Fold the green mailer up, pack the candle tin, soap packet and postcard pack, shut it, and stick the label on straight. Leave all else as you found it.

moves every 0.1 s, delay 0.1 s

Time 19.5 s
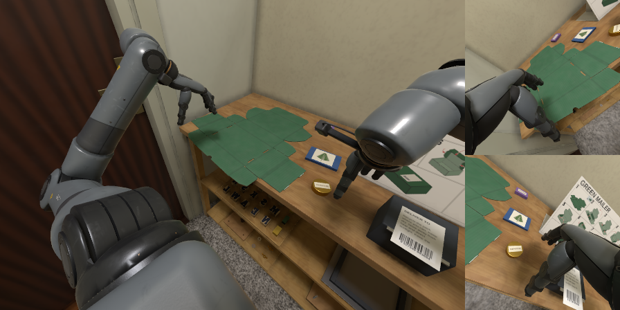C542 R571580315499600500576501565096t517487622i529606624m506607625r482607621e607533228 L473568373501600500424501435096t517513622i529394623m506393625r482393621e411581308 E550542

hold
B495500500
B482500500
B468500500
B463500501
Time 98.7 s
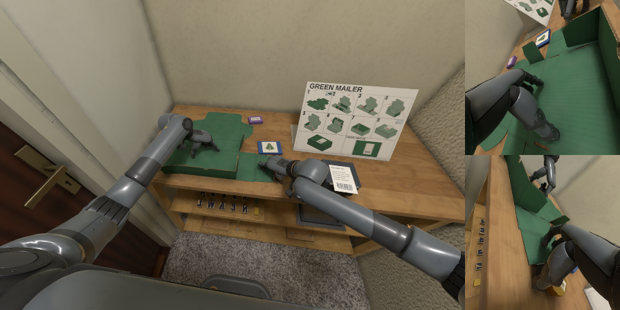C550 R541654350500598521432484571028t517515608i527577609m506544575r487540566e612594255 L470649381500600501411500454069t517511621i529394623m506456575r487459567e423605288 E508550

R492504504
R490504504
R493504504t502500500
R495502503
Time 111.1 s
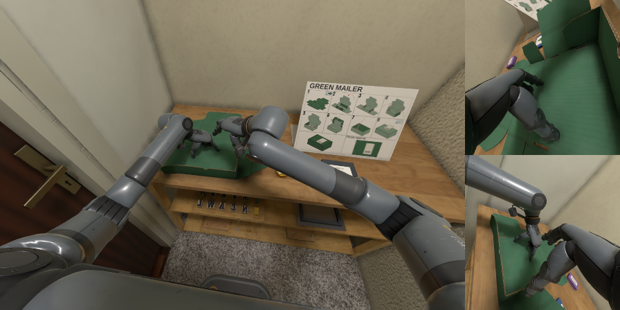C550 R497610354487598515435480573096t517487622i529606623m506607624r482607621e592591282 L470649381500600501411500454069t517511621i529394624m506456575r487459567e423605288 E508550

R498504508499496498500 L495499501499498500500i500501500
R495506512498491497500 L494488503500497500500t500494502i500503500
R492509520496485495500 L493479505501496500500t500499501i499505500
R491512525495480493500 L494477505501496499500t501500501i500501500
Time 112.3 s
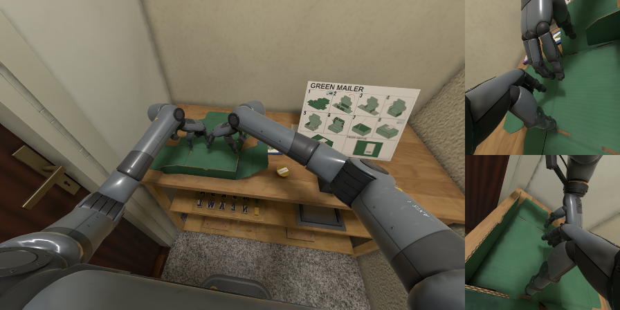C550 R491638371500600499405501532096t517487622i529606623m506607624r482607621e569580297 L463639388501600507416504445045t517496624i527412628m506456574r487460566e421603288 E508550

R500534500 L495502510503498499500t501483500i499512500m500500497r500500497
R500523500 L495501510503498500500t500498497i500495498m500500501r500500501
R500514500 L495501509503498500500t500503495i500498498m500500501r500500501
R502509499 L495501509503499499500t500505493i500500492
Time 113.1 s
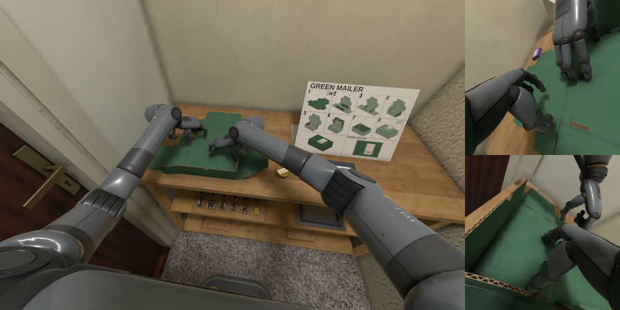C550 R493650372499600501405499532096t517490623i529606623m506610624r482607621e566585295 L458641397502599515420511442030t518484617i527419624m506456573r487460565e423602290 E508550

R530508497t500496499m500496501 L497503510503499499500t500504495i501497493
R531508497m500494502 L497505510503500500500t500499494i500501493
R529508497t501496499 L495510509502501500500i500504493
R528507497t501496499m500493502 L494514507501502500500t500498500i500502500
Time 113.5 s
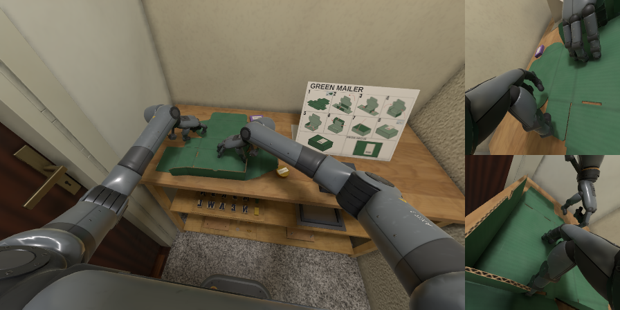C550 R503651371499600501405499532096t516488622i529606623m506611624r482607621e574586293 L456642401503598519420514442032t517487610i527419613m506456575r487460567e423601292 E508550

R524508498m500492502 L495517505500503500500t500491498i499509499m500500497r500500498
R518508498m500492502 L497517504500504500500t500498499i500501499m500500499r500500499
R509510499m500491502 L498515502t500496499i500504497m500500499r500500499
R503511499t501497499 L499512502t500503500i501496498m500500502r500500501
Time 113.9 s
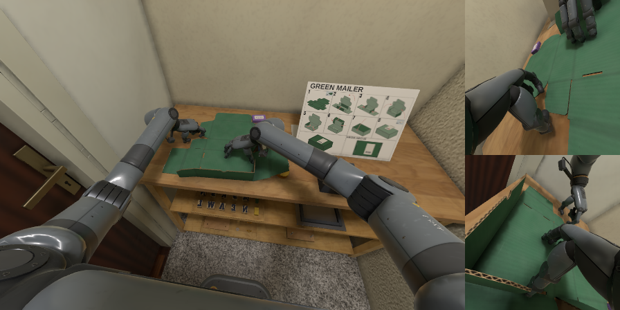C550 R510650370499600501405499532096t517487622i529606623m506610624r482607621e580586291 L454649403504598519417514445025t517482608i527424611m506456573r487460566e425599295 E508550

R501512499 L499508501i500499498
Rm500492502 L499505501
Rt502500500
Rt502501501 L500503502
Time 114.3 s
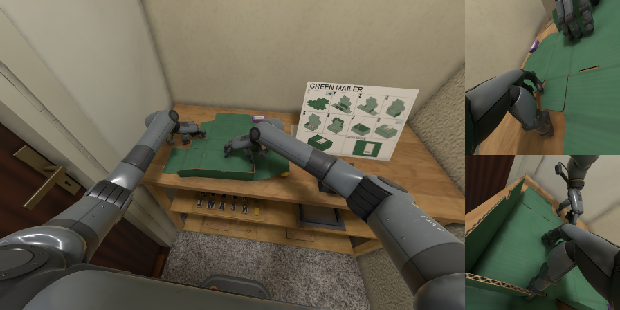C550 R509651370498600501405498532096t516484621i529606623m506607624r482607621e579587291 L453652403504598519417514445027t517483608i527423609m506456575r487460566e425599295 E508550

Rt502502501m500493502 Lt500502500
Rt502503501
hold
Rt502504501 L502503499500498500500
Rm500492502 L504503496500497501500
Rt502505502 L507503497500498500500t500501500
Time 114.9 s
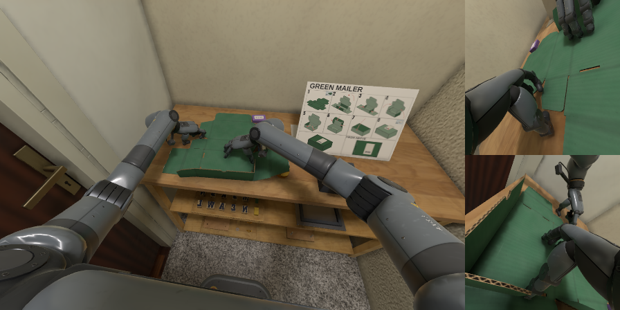C550 R509651370498600501405498532096t517484621i529606623m506607624r482607621e579587291 L454652403504598520418514444028t517484608i527423609m506456575r487460566e425600295 E508550

L508502499
Rt502505502 L506502501
L504501501
Rt501506502 L503496501
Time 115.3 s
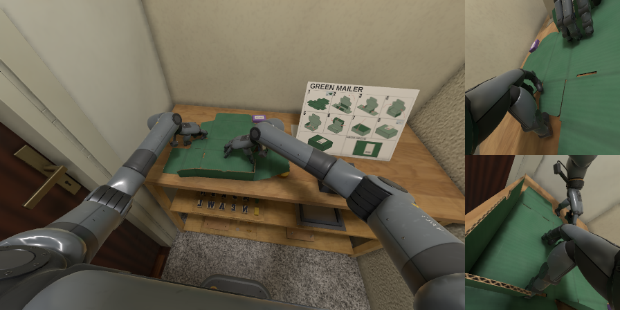C550 R509651370498600502405498532096t517485621i529606623m506607624r482607621e579587291 L456652401503598520419514443029t515486608i527423609m506456575r487460566e425601293 E508550

R504511499t501507502 L504490502500500499500t503499500
L506485502501500497500
Rt502508502 L507484501502500495500t503498499
L510483501501502494500t504498499
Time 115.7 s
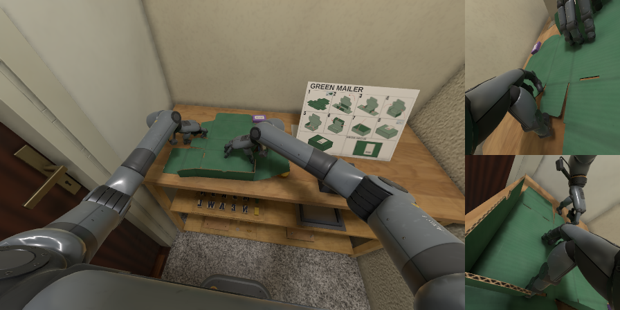C550 R509651370498600501405498532096t517486621i529606623m506607624r482607621e580587291 L456648401504598520419515443030t516486609i527423609m506456575r487460566e425601293 E508550

Rt501508502 L513482500500504493500t504497498
Rt501509502 L516482500499505493500
L519485499499505493500
Rt501509502 L521488499499505492500t504499499
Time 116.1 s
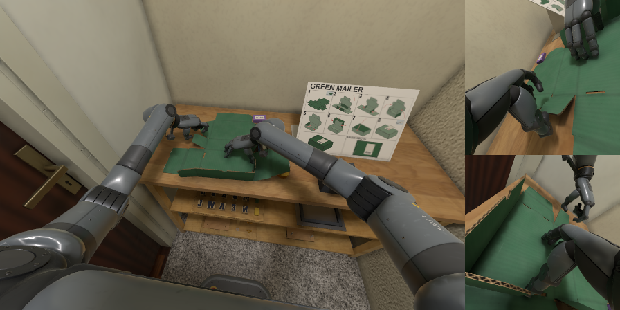C550 R509651371498600501405498532096t517487621i529606623m506608624r482607621e580587292 L460639401514597521418523448028t516484607i527423609m506456575r487460566e424601293 E508550

Rt501509502m500491502 L522491499499505492500
Rt501507502 L523495499498505494500
R501512499t501505501m500490502 L523499499497505496500t502501500
Rt501504500 L522505499497505498500t501502501
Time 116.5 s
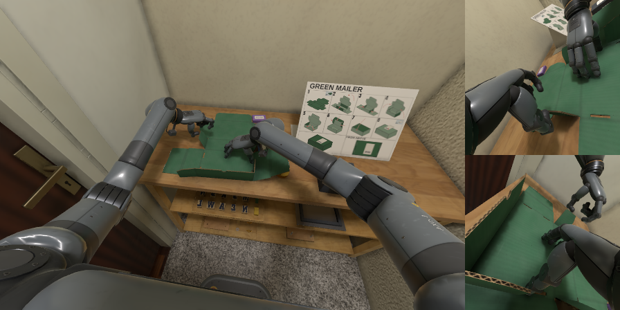C550 R509651370499600501405499532096t517489622i529606623m506609624r482607621e579586292 L469633400524595519417530453026t519482607i527423609m506456575r487460566e426600295 E508550

Rt501503500m500489502 L521510498498505499500t501503501
L520514498498505499500t500504501
Rm500489503 L518516499499504499500
R503512499m500489503 L519512500500503499500t499502500
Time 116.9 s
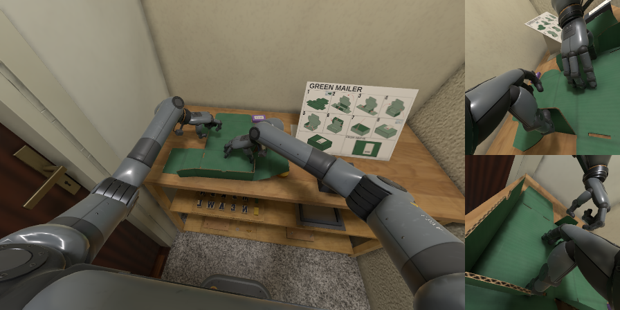C550 R509651371499600501405499532096t517488621i529606623m506608624r482607621e579586292 L477636398527595513414530459028t520484608i527423609m506456575r487460566e430599298 E508550

L519512499500503500500
Rt500504501 L517512500t498501500
L515514501
Rm500489502 L512514501t499500500
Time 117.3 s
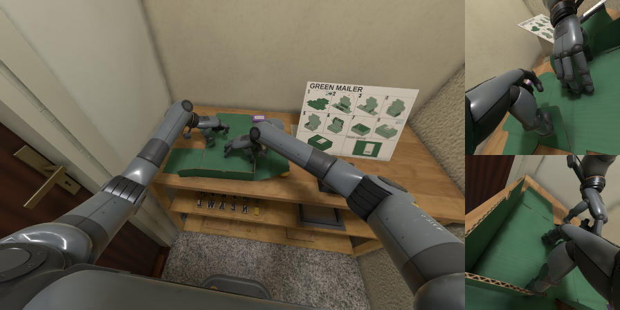C550 R509650370498600501405498532096t517488621i529606623m506607625r482607621e579586292 L485640397528595512413530462029t518486608i527423609m506456575r487460566e434599299 E508550

L507512501
L499502500500498500500
L491490500499495501500t500499500
L483477497499491502500
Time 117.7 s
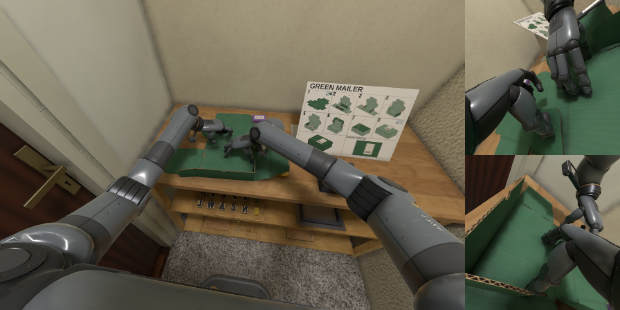C550 R509650370498600501405498532096t517487621i529606623m506607625r482607621e579587291 L488644396528595513413530461029t517486608i527423609m506456575r487460566e435600298 E508550

L477471492498488503500t500501500i500498500
Rm500490501 L474473483498486503500t500501500e478516472
L474480473498484502500t500502502i500497502
L477490462499483501500t500502503i500498503
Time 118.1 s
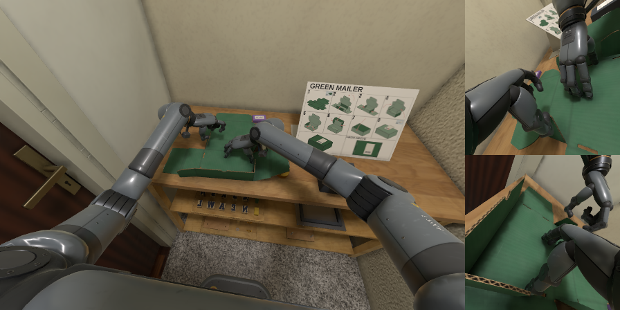C550 R509650370498600501405498532096t517487621i529606623m506607625r482607621e579586291 L479632392522596515420526447030t517486608i527422609m506456575r487460566e427605289 E508550

L478496455499482501500t500502503i500498503
Rm500490502 L480499452498482500500t500503503i500498503
Rt500505501 L480499453498482500500t500503503i500498503e497518444
L481500458497483499500t500502503i500498504
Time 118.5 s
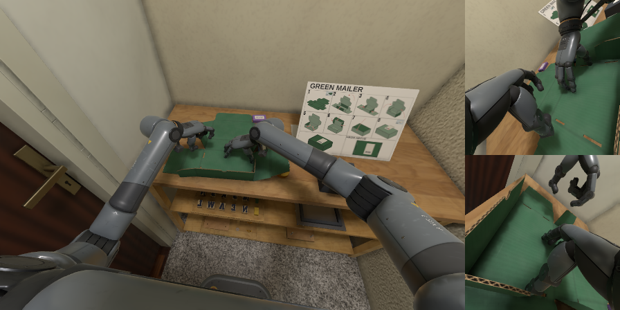C550 R509650370499600501405498532096t517487621i529606623m506607624r482607621e579586292 L469628373517597519436525427034t517488612i527419613m506456575r487460566e420615267 E508550

L484501465495484497500t500502503i500498503
L485502471493484495500t500501503i500498503
Rm500490503 L487503477492484494500t500502503i500498503
Rt499504501 L488503479492484493500
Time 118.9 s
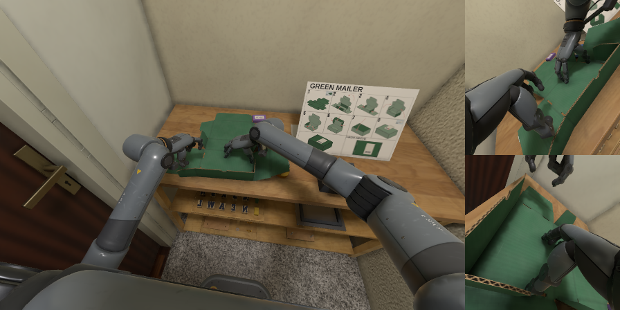C550 R509650370499600501405498532096t517488621i529606623m506607624r482607621e579586292 L462627356516597518458523412039t517491616i527416617m506456575r487460566e421619248 E508550

L488503479492484493500t500502503i500498503
L488503479492484493500i500499501
Rm500490502 L488502479492485493500t500502502i500499502
L488502478492485492500
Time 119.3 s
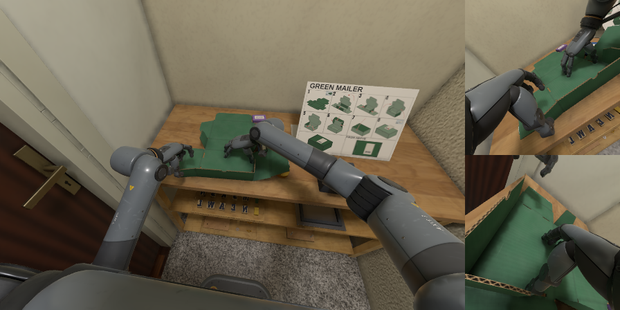C550 R509650370498600501405498532096t517488621i529606623m506607625r482607621e579586292 L456628346524596512483516403042t517494619i527413621m506456575r487460566e427621236 E508550

Rt500505501 L488502479492485493500t500502502i500498502e508498476
L488503480492485493500e498495477
L489502482493486494500t500501502i500499502e493493478
L492502486495490495500i500500501e496495484
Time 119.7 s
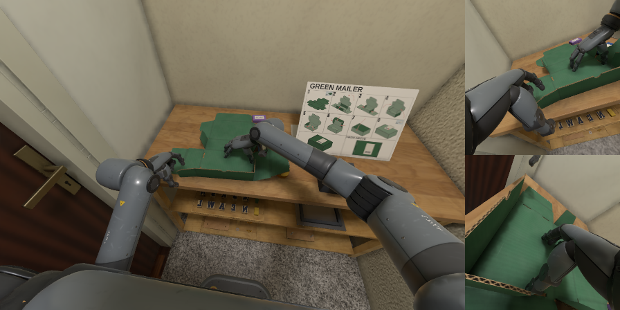C550 R509650370498600501405498532096t517488622i529606623m506607625r482607621e579587292 L452628336532594508507506400046t516496621i527411623m506456575r487460566e429620226 E508550

L495502492496494497500e501498490
L498502498498497499500
hold
L500501502
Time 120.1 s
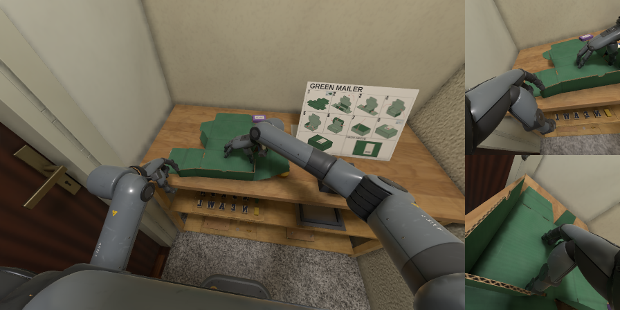C550 R509650370498600501405498532096t517488621i529606623m506607625r482607621e579586292 L449628331536593507518500402046t516496622i527411624m506456575r487460566e429618221 E508550

hold
Rm500490501
hold
L501502503
L501502504
Rm500489502 L501502504
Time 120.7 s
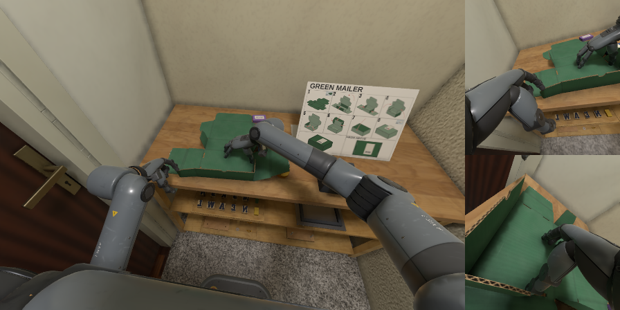C550 R509651370499600501405499532096t517488621i529606623m506607624r482607621e579586292 L449629331536593507518501402046t516496623i527411624m506456575r487460566e429618221 E508550

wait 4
Rm500489503
hold
hold
hold
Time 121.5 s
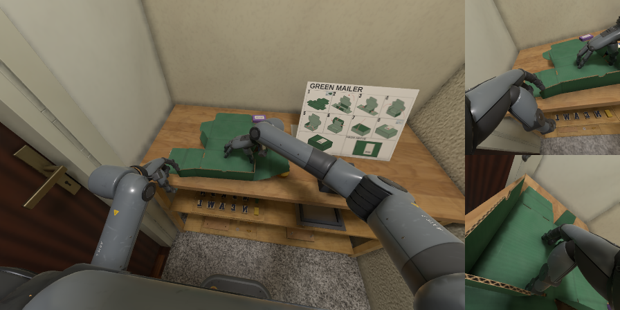C550 R509650370498600501405498532096t517488621i529606623m506607625r482607621e579586292 L449629331536593507518501402046t516496623i527411624m506456575r487460566e429619221 E508550

hold
hold
hold
hold
hold
Rm500489502
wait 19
Rm500489501
hold
hold
hold
Rm500489502
hold
hold
Rm500489503
hold
hold
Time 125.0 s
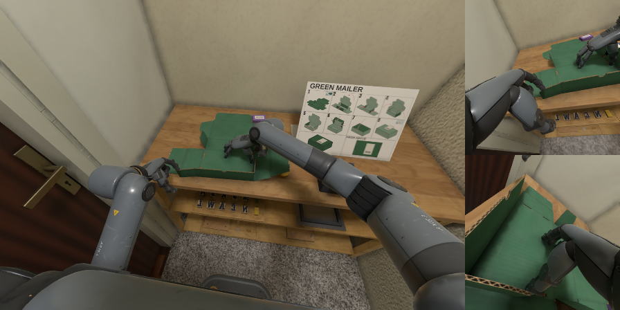C550 R509651370499600501405498532096t517488621i529606623m506607624r482607621e579586292 L449629331536593507518501402046t516496623i527411624m506456575r487460566e429619221 E508550

hold
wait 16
L500508502
L500518502
L500529503499499499500
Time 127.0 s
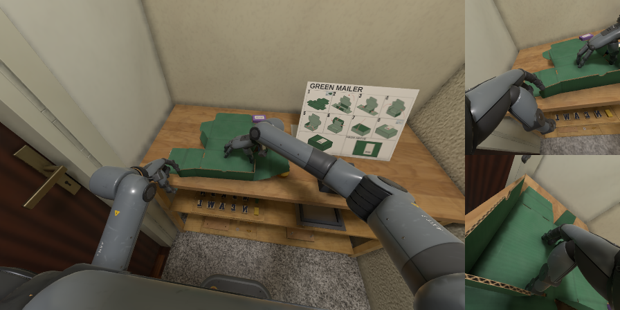C550 R509650370498600501405498532096t517488621i529606623m506607625r482607621e579586292 L449631331536593507518501402046t516496623i527411624m506456575r487460566e429619221 E508550

L501535505e499497493
Rm500488502 L502533512e495500502
L502526520
L504514527
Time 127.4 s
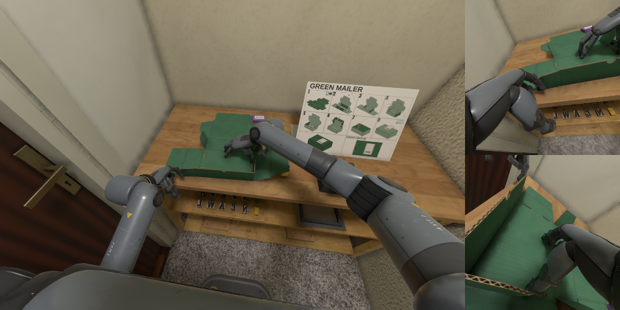C550 R509650371499600501405498532096t517488621i529606623m506607625r482607621e579586292 L450644334537593507518500402046t516496622i527411624m506456575r487460566e429618219 E508550

L508505530500501501500t501499498i500501498
L511499527501503503500t501497500i500503500m500500499
L513497522501504506500t500491500i499508500m500500497r500500498
L514495516502506508500t501483499i499516498r500500497
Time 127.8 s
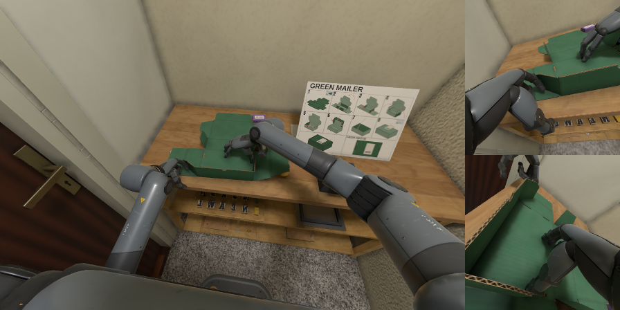C550 R509650370498600501405498532096t517488621i529606623m506607625r482607621e579586292 L453645345535594507516501401042t517494622i527415623m506456574r487460566e429621230 E508550

L514495511503508510500t501482498i499517497m500500497r500500497
Rm500489502 L513496507504509511500t502478496i499519495m500500497r500500497
L512496505504508510500t501484496i499513496m500500497r500500497
L511497503504508510500m500500497r500500497
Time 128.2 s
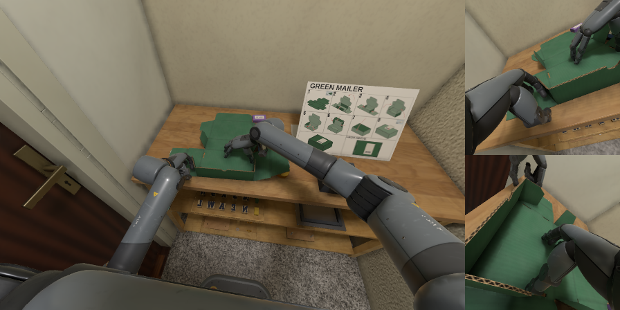C550 R509650370498600501405498532096t517488621i529606623m506607625r482607621e579586292 L458643349521597508504507400007t519470619i525437619m506456570r487460562e428621237 E508550

L511497503504508510500t500496496i500503495m500500497r500500497
L510497503504508509500t498517493i502482491m500500506r500500506
L510497503503507508500t498515492i502479492m500500506r500500506
L510497503501505507500t499515494i502480491m500500506r500500506
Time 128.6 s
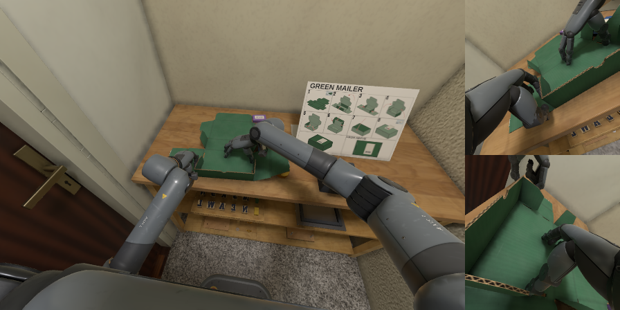C550 R509650370498600501405498532096t517488621i529606623m506607625r482607621e579586292 L462641350508599512491513401011t518472613i526432611m506457572r487460563e426621239 E508550

L509498503500504505500t500499496i501498494r500500502
L508500502498503503500t500500498i500499496
L507501501496501502500t500498499i500500502
Rt499504501 L507500501496500501500i500503504
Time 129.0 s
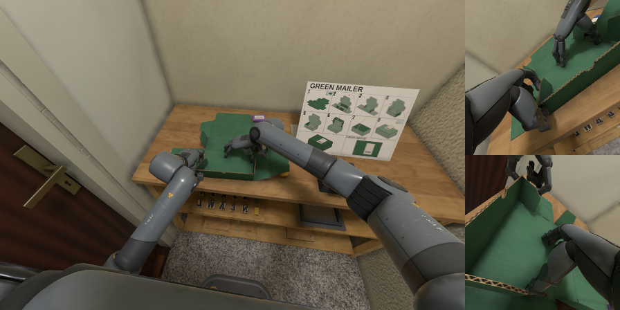C550 R509650370498600501405498532096t517488621i529606623m506607625r482607621e579586292 L465640350502599511485511402022t517478608i527423604m506456575r487460567e426621242 E508550

R503512499 L507500502496500500500t500498500i499507504
L506501501496500500500i500502503
Rt499505501 L505501501497500500500i500497501
L505501501498500500500
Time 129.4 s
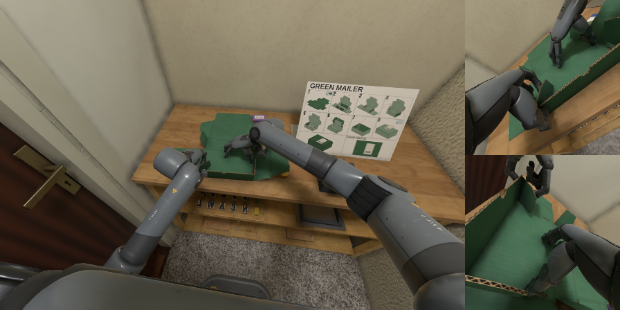C550 R509650370498600501405498532096t517487621i529606623m506607625r482607621e579586292 L468640349501600506485506401019t517477608i526426609m506456575r487460567e427621246 E508550

L505501501498500501500t500496500
L505501501t500497500i500501500
L504501501499500500500t500496498i499509498m500500498r500500498
L504502501t502489495i499517494m500500497r500500497
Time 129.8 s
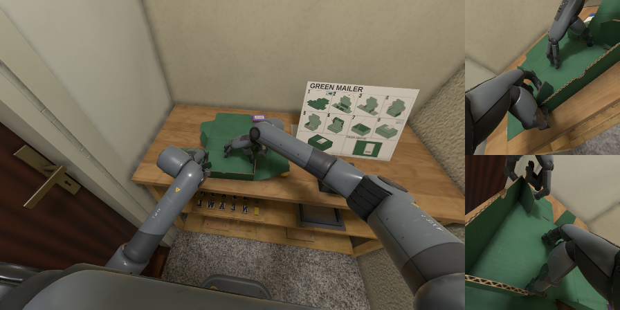C550 R509650370498600501405498532096t517488621i529606623m506607625r482607621e579586292 L470640349501600504485504401018t517474608i527423609m506456575r487460567e428622247 E508550

L503502501t502483493i498519492m500500497r500500497
L502501501i499512495m500500497r500500497
Lt501490497i500505500m500500497r500500497
L501501502t501490497i500501503m500500497r500500497
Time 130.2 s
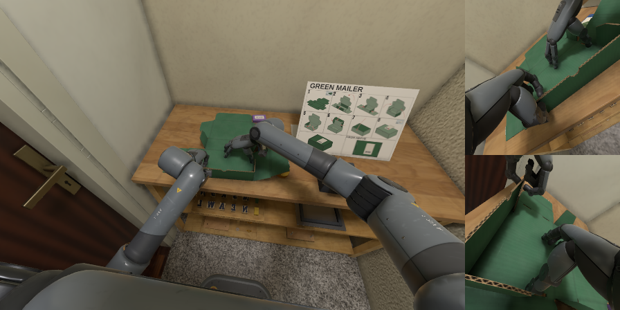C550 R509650371498600501405498532096t517488621i529606623m506607625r482607621e579586292 L471640348501600503486503401000t518465605i525441603m506456571r487460563e429622247 E508550

Rm500490502 Lt502489495i500505501m500500497r500500497
Rt500505501 Lt502489493i500508497m500500497r500500497
L500502503t501493496i500507497
L499501503t500498499i500502499m500500501r500500501
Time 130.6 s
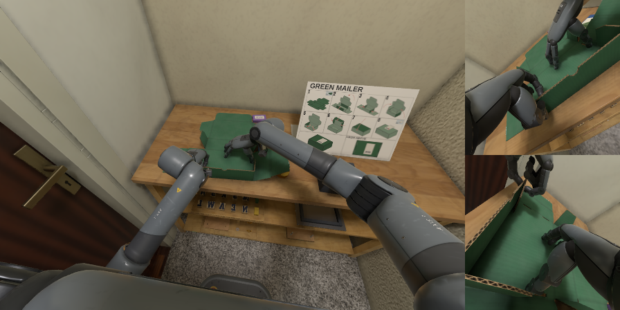C550 R509650371498600501405498532096t517488621i529606623m506607625r482607621e579586292 L471640349501600504486504401000t518462605i525439606m506456567r487460559e429622247 E508550

L498499504t500499500i500501500m500500502r500500502
L496496505t500501500i500499500
L494493505501500500500t500499500i500501500
L493489505502500500500t500500499i500500499
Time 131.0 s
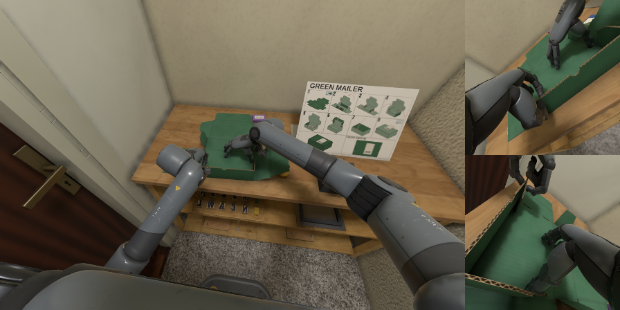C550 R509650370499600501405498532096t517488621i529606623m506607625r482607621e579586292 L470638349501600504486504401000t518463606i525438606m506456569r487460560e428622248 E508550

L493486505503501500500t500501500i500499499
L491486507504504500500t500510500i501492500m500500501r500500501
L487489510504508501500t499506501i500497502m500500503r500500503
L482495513505514502500t499510503i500493503m500500504r500500504
